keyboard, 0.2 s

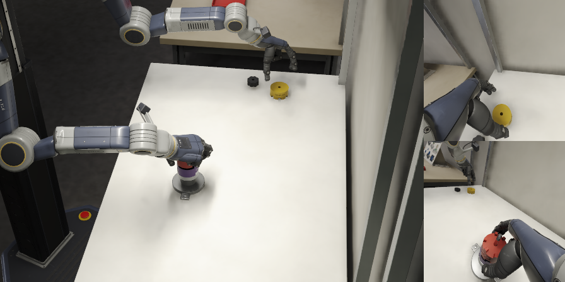R -84 1261 1341, -4 93 36, 95 -8 32, 68, tips 15 5 124, 24 88 125, 6 88 125, -10 41 60, -21 39 55. L 193 1268 1735, 18 95 -27, -83 0 -56, 84, tips 15 3 125, 24 -96 126, 7 -96 125, -10 -40 66, -21 -39 60. Base. Camera 1357, -1 67 74, 100 1 0

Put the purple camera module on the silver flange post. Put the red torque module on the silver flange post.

R> r1 w1 j1 x1 thumb 0 1 0
